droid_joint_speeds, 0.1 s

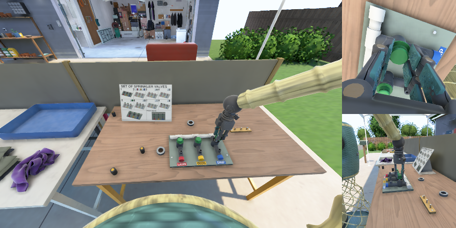R joints 146 42 16 128 -70 -47 138, 573 -299 115, 0 0 -100, -100 -6 0, 28. Torso joints 609. Base. Head 0 41. Camera 135 -1 666, 76 -1 -65, -1 -100 0

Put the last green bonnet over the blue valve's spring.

[-0.05, 0.03, 0.05, 0.00, -0.01, 0.00, 0.02, 0.79, -0.003, 0.000, 0.000, 0.00, 0.00, 0.00]
